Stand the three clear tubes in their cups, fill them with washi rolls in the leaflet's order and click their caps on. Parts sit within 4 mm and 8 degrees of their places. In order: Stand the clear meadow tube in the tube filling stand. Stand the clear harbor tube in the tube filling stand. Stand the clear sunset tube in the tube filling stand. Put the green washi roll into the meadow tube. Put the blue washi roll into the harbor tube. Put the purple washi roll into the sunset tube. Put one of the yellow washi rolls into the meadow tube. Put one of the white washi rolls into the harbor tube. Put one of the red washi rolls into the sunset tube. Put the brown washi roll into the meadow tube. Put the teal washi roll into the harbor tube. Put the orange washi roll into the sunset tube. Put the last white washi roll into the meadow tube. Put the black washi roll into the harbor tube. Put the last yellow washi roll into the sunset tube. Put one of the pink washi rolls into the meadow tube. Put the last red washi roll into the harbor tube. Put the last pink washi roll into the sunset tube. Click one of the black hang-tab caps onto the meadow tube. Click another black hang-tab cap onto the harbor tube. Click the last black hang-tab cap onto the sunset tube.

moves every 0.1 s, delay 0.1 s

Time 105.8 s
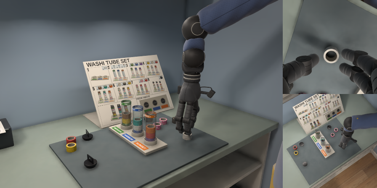C517 R548595461500600500447500415038t500469676i515530678m485529678e639451451

R499510498t500504500i500496500m500495500
R500506498t500504500i500496500m500495500
Rt500504500i500496500m500495500
Rt500499500i500496500m500499500
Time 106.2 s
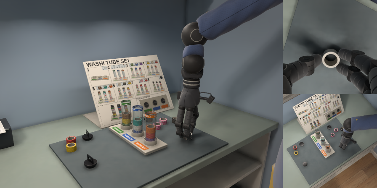C517 R548600461500600500447500415028t500474676i515525678m485523678e638454451

R499498499t500502499i500499499m500498499
R494494500t500507498i500497499m500496498
R488487502t500509497i500496498m500495498
R479477506500499500500t500506498i500496499m500496499e484488503
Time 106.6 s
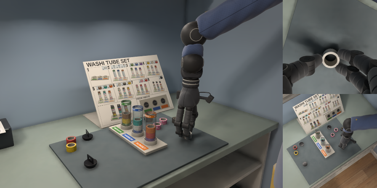C517 R547599461500600500447500415025t500475676i515524678m485521678e637454451

R472468508500498500500t500506498e478482503
R468463509500498499500i500495499m500495499
R466462509501498499500t500505499
R465463509500498500500
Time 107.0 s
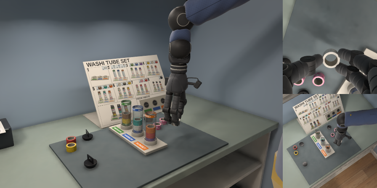C517 R533583465500600500449500414024t500476676i515524678m485521678e626445452

R465463510500498500500
R462465512500498500500e466483499
R459470511500498500500
R456475512500498499500
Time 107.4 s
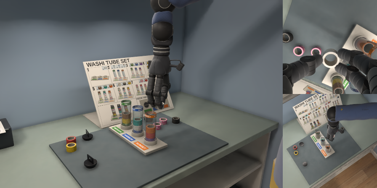C517 R517570470500600500452500412024t500475676i515523678m485521678e613437451

R453480513501498500500
R454491513501498500500
R456499513501498500500t500507498
R463504510t500508497i500495498m500495498e456507493
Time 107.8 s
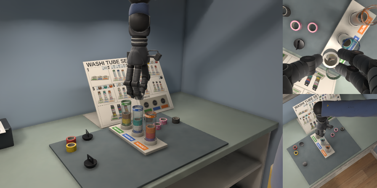C517 R497565476500600500454500411024t500476676i515523678m485521678e593437448

R473506507501498500500t500509497i500494498m500494498e467507494
R486503503
R495500500i500493498
hold
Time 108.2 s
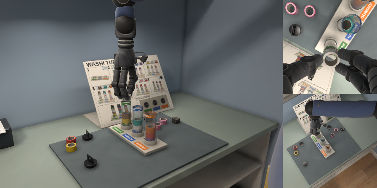C517 R489567478501600500456500410024t500476676i515523678m485521678e585438446

hold
hold
hold
hold
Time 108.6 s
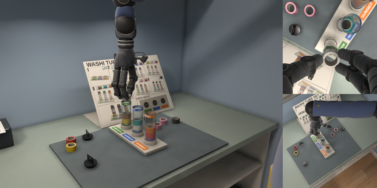C517 R489567478500600500456500410024t500476676i515523678m485521678e584438446

R499500498
hold
hold
R500498499
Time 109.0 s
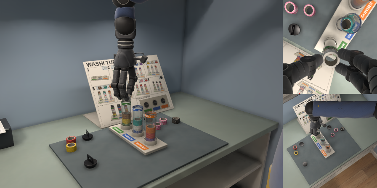C517 R489567478500600500456500410024t500476676i515523678m485521678e584439446

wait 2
R499500499
R499501499
R499501498
R500501498
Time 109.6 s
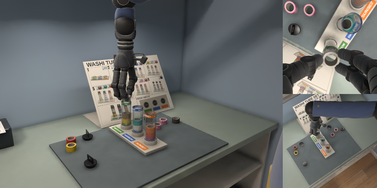C517 R489568478500600500456500410024t500476676i515523678m485521678e584439446

R500502499
R500502499
hold
hold
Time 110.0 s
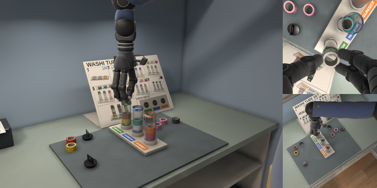C517 R489569478500600500456500410024t500476676i515523678m485521678e584440446

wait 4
R500498498
hold
hold
Rt500507497i500494498
R499499499t500503499i500497499m500497499
Rt500499500i500501500m500501500
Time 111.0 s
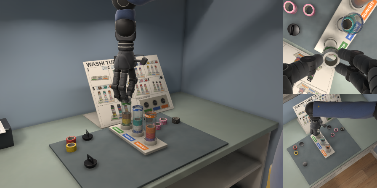C517 R489569478500600500456500410024t500476676i515523678m485521678e584440446

Rt500498500i500502500m500502500
Rt500497500i500503500m500503500
Rt500497500i500504500m500504500
Rt500494500i500506500m500508500
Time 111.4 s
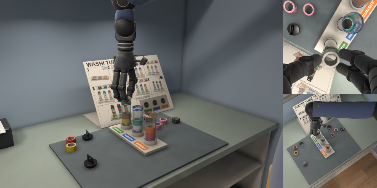C517 R489569478500600500456500410029t500473676i515526678m485524678e584440446

Rt500496500i500504500
Rt500497500
R506494500
R514489503
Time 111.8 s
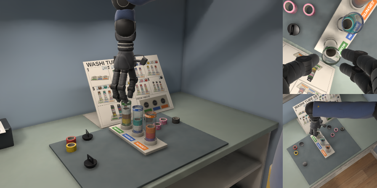C517 R490569478501600500456501410040t500468676i515530678m485531678e585439447

R528488508
R540493512499499500500
R547503515499498500500e537501506
R548513516e536506505
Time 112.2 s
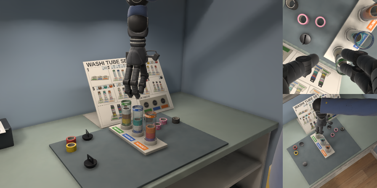C517 R502566483500600500457500410040t500468676i515530678m485531678e595437449

R546520514500499500500e533511504
R544525513500498500500e529514503
R542527514e525514502
R542530513500499500500e524518502
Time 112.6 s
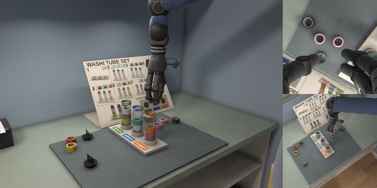C517 R524578491500600499459499409040t500468676i515530678m485531678e613441451

R539531512501498500500
R537532511
R530528508501499500500
R520519506500499500500
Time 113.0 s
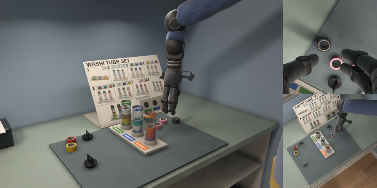C517 R540592497500600500461500408040t500468676i515530678m485531678e622449452

R510509503
R503503500
R500499498
hold
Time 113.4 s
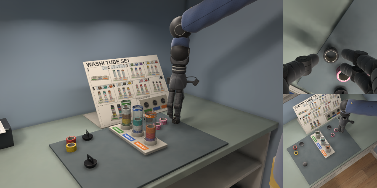C517 R542594498500600500462499408040t500468676i515530678m485531678e623450452

Rt500501500i500499500m500499500
R500503499t500504500i500496500m500495500
R500510499
R499512499t500504500i500496500m500495500
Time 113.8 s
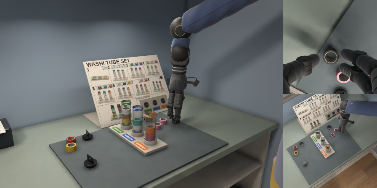C517 R543597498500600499462499408034t500471676i515528678m485527678e623452452

R499509499t500504500i500496500m500495500
R499505498501500500500t500504500i500496500m500495500
Rt500504500i500496500m500495500
Rt500499500i500496500m500501500
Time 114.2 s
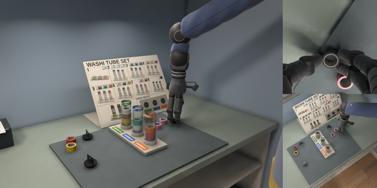C517 R542600498500600500462500408027t500474676i515524678m485523678e622454452

R500498499t500502499i500499499m500498499
R498493498t500506498i500497499m500495498
R495484495t500508498i500496499
R489473490t500506498i500496499
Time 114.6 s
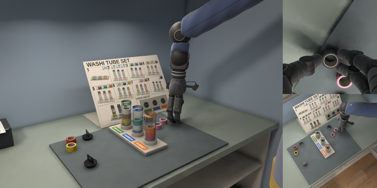C517 R542597497500600500462500408025t500475676i515523678m485522678e623452452

R483465485t500506499m500495499
R478462481500501499500t500506498i500495498m500494498e492480501
R475462479t500507498m500493498e487480500
R473464478499501500500t500508497i500494498e487483500
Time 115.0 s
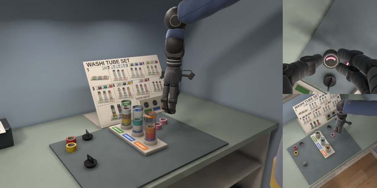C517 R533582490500600501461501408024t500476676i515522677m485522678e621443452

R471467476499501500500m500493498e485486499
R470470474m500492498e482487499
R468474473500501499500e479490499
R466475473
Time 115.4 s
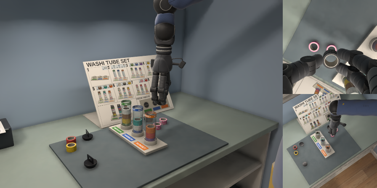C517 R523571481500600501460501408023t500476676i515522677m485522678e617438451

R464483469499501500500
R464490470
R465497471500501500500
R471502476500501500500e473505498
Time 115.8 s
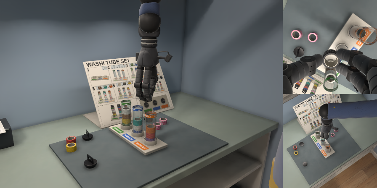C517 R508565468500600500458500409023t500476676i515522677m485522678e607435451

R480504482
R489503489
R496501495
hold
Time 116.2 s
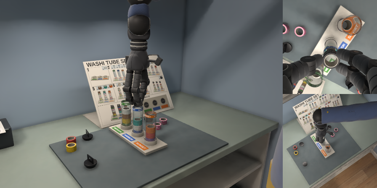C517 R501567462500600500458500409023t500476676i515521677m485522678e599437450

hold
hold
R499500498
R499502498
R499503498
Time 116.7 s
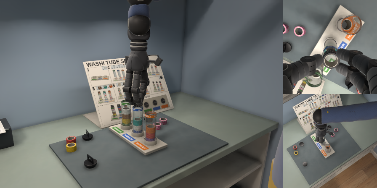C517 R501567462500600500458500409023t500476676i515521677m485522678e599437450

R500502499t500507498i500497499
R500501499t500505499i500499500m500494498
R500501499
R499501498
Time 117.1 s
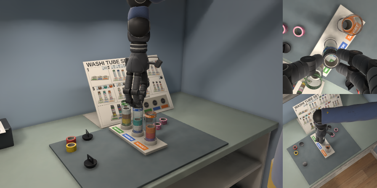C517 R501569462500600500458500409023t500476676i515521677m485522678e599438450

hold
hold
R500499499t500505498
Rt500502499i500499499m500498499
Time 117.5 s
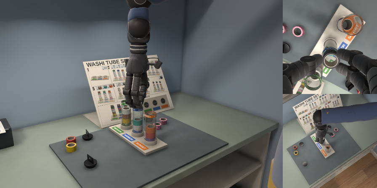C517 R501570462500600500458500409024t500476676i515522677m485522678e599438450

Rt500499500i500499500m500501500
Rt500498500i500501500m500502500
Rt500497500i500503500m500503500
Rt500497500i500504500m500504500
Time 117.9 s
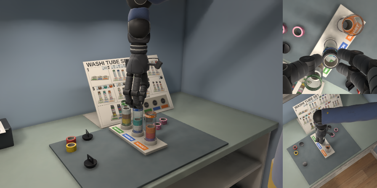C517 R501570462500600500458500409027t500474676i515523678m485524678e599439450

Rt500495500i500506500m500507500
Ri500505500
Ri500504500
R496496497m500501500
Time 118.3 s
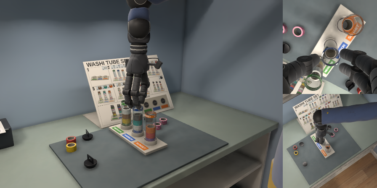C517 R501570462500600500458500409038t500469676i515529678m485530678e599439450

R489492494t500499500
R479490491
R468493486
R460499483e461505493
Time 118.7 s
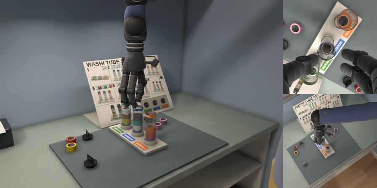C517 R496567460500600500458500409041t500468676i515531678m485531678e595438449

R457507482e456509491
R458514483500501500500e457515490
R460520483
R461522484
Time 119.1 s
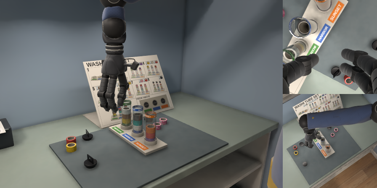C517 R477572451500600500457500410041t500467676i515531678m485531678e573443443

R462523485
R463525484
R463526484
R463526484e459522480
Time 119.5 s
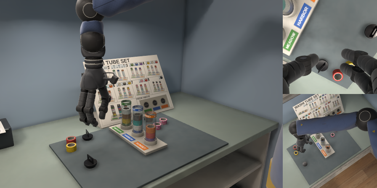C517 R463581446501600499457500410041t500467676i515531678m485531678e561450438

R464524485
R469520487
R477514489
R486508493
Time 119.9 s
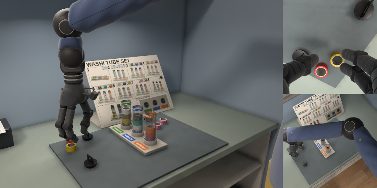C517 R446593439501600499457500410041t500467676i515531678m485531678e543460427

R493502497
hold
hold
R500505498t500503500i500498500m500497500
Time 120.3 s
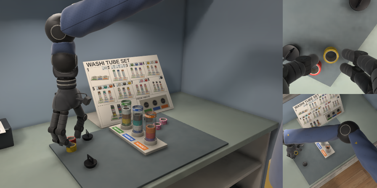C517 R444594438500600500457500410041t500467676i515531678m485531678e542461426

R500512498t500504500i500496500m500495500
R500513498t500504500m500495500
R499509499t500504500i500496500m500495500
R500504499t500504500i500496500m500495500
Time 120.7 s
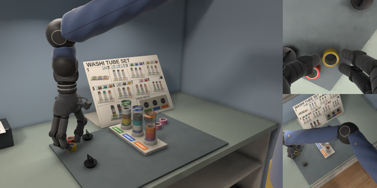C517 R444599437500600500457500410034t500471676i515528678m485527678e541464426

Rt500504500i500496500m500495500
Rt500504500i500496500m500495500
R501498499t500499500i500496500m500501500
R509494500500499500500t500502499i500499500m500498499
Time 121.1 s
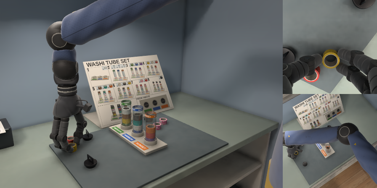C517 R444600437500600500457500410026t500474677i515524678m485523679e541465426

R519488501t500506498i500498499m500495498
R530478502500498500500t500510497i500496498m500493498
R538470502500497500500t500508497e537476522
R541464502500497500500t500506498e539472522
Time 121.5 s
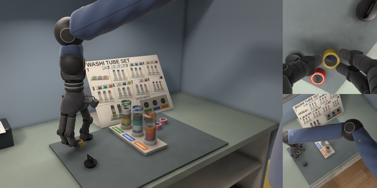C517 R451595439500600500459500409025t500476676i515523678m485523678e549461431

R541462502499497499500t500507498i500495499m500493498
R541462502499497499500t500508498i500494499m500492498
R541464502499497499500e541473515
R544466503499497499500i500494498e543472513
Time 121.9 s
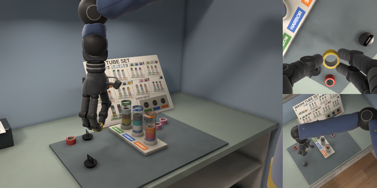C517 R469580441499600501463500407024t500476676i515523678m485522678e568448441

R546469503499497499500
R549475503499497499500
R551481504499497499500
R552491504499497499500e548491507
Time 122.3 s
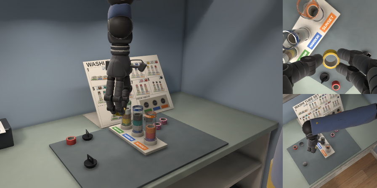C517 R489567443499600501467500406024t500476676i515522677m485522678e588437447

R549499503499497499500e543496505
R537503502t500507498i500496499m500494498e531500503
R525505501500498499500t500506498
R512503500i500497499m500495498
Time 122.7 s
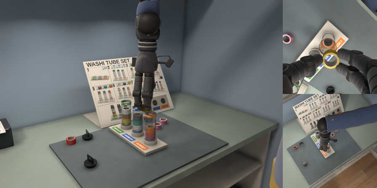C517 R509566446499600500471500404024t500476676i515522677m485522678e607434450

hold
hold
hold
R500500498
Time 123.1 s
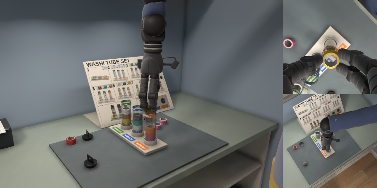C517 R512567446500600500472500404024t500476676i515523678m485522678e609434451

R500501498
R499502498
R499502499
R499502499
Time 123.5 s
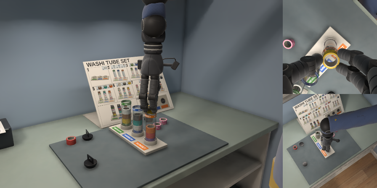C517 R512568446500600500472500404024t500476676i515523678m485522678e609435451

R499502499
hold
R500500498
hold
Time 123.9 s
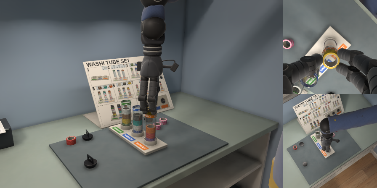C517 R512569446500600500472500404024t500476676i515523678m485522678e609436451

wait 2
R499499499t500503499i500498499m500497499
R499500499t500499500i500499500m500499500
Rt500498500i500502500m500501500
Rt500498500i500503500m500503500
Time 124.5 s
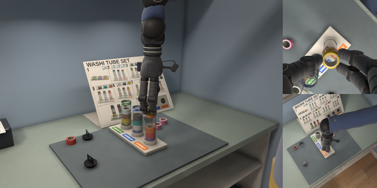C517 R512570446500600500472500404026t500474676i515523678m485523678e609436451

Rt500497500i500504500m500504500
Rt500495500i500506500m500507500
Rt500495500
hold
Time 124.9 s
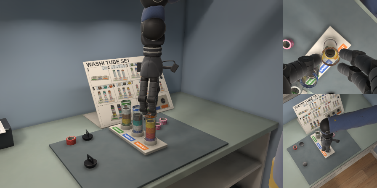C517 R512570446500600500472500404034t500471676i515527678m485527678e609436451

R500496501
R502490507500499500500
R505485516500498500500
R509488530500497500500
